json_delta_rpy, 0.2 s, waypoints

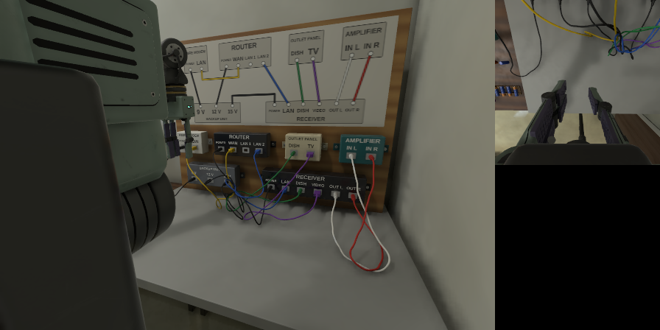R 591 175 1014, 4 0 -100, 0 -100 0, 38. Base. Camera 80 -220 1130, 90 35 -25, 35 -94 -2

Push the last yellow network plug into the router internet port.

{"arm": {"position": {"x": -53.3, "y": 20.7, "z": -15.0}, "rotation": {"roll": -0.1, "pitch": 1.8, "yaw": -0.3}, "grip": 0.33}}
